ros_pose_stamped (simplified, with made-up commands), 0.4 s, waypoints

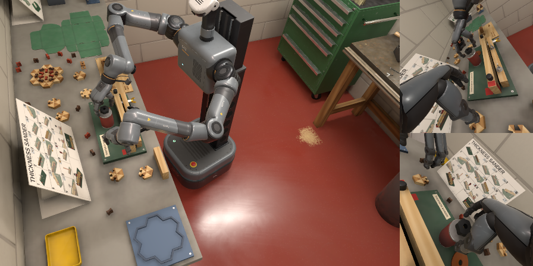R 602 -28 128, 3 0 -100, 98 21 3, 42, tips 17 7 124, 27 87 125, 6 43 70, -13 40 63. L 640 214 155, 0 -1 -100, -17 99 -1, 76, tips 16 0 124, 28 -92 125, 6 -93 125, -17 -93 121. Base. Camera 878 949 1230, -41 -45 -80, -80 59 8
right_pose: {position: {x: 0.6024, y: -0.0282, z: 0.1282}, orientation: {x: 0.629, y: 0.777, z: 0.009, w: 0.010}}
right_gripper: {position: 0.0421}
right_thumb: {thumb_x: 0.0169, thumb_y: 0.0065, thumb_z: 0.1237}
right_index: {index_x: 0.0272, index_y: 0.0872, index_z: 0.1249}
right_middle: {middle_x: 0.0056, middle_y: 0.0431, middle_z: 0.0701}
right_ring: {ring_x: -0.0132, ring_y: 0.0399, ring_z: 0.0626}
left_pose: {position: {x: 0.6397, y: 0.2144, z: 0.1551}, orientation: {x: 0.086, y: -0.996, z: 0.003, w: 0.002}}
left_gripper: {position: 0.0760}
left_thumb: {thumb_x: 0.0163, thumb_y: -0.0001, thumb_z: 0.1239}
left_index: {index_x: 0.0277, index_y: -0.0923, index_z: 0.1249}
left_middle: {middle_x: 0.0056, middle_y: -0.0929, middle_z: 0.1247}
left_ring: {ring_x: -0.0168, ring_y: -0.0934, ring_z: 0.1211}
base: {forward: 0.0000, left: 0.0000, turn_left: 0.000}

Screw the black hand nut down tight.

right_pose: {position: {x: 0.6052, y: -0.0278, z: 0.1282}, orientation: {x: 0.313, y: 0.950, z: 0.011, w: 0.007}}
right_gripper: {position: 0.0525}
right_thumb: {thumb_x: 0.0169, thumb_y: -0.0011, thumb_z: 0.1237}
right_index: {index_x: 0.0281, index_y: 0.0941, index_z: 0.1244}
right_middle: {middle_x: 0.0056, middle_y: 0.0436, middle_z: 0.0753}
right_ring: {ring_x: -0.0132, ring_y: 0.0399, ring_z: 0.0666}
left_pose: {position: {x: 0.6391, y: 0.2141, z: 0.1553}, orientation: {x: 0.085, y: -0.996, z: 0.003, w: 0.002}}
left_gripper: {position: 0.0759}
left_thumb: {thumb_x: 0.0165, thumb_y: -0.0002, thumb_z: 0.1239}
left_index: {index_x: 0.0281, index_y: -0.0930, index_z: 0.1249}
left_ring: {ring_x: -0.0165, ring_y: -0.0935, ring_z: 0.1209}
base: {forward: 0.0002, left: 0.0000, turn_left: 0.001}
